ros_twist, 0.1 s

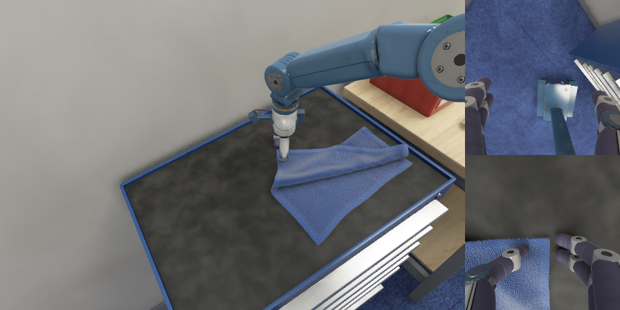R 567 -598 978, 5 1 -100, 22 -98 0, 35, tips 0 -26 145, 12 26 147, -12 25 147. L 662 225 1215, 1 0 -100, 0 -100 0, 126, tips 0 75 145, 12 -74 147, -12 -74 147. Camera 484 -80 1584, 26 -60 -76, -96 -25 -13

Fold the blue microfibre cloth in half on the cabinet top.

right_twist: {linear: {x: 0.000, y: 0.000, z: 0.000}, angular: {x: 0.00, y: 0.00, z: 0.00}}
right_gripper: {position: 0.034}
right_thumb: {thumb_x: 0.000, thumb_y: 0.000, thumb_z: 0.000}
right_index: {index_x: 0.000, index_y: 0.000, index_z: 0.000}
right_middle: {middle_x: 0.000, middle_y: 0.000, middle_z: 0.000}
left_twist: {linear: {x: 0.000, y: 0.000, z: 0.000}, angular: {x: 0.00, y: 0.00, z: 0.00}}
left_gripper: {position: 0.126}
left_thumb: {thumb_x: 0.000, thumb_y: 0.000, thumb_z: 0.000}
left_index: {index_x: 0.000, index_y: 0.000, index_z: 0.000}
left_middle: {middle_x: 0.000, middle_y: 0.000, middle_z: 0.000}
